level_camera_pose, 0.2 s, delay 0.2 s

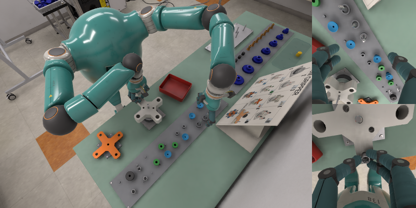R -111 653 413, -2 100 0, -81 -1 -59, 7, tips 0 -12 145, 12 12 146, -12 12 146. L 174 602 298, 0 100 0, 12 0 -99, 89, tips 0 54 145, 12 -52 147, -12 -53 146. Base. Camera 756, -4 87 50, 100 5 0
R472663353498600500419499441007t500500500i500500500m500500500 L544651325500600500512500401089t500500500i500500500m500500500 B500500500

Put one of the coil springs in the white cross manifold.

R472663353498600500419499441016t500495500i500505500m500505500 Lm500499500
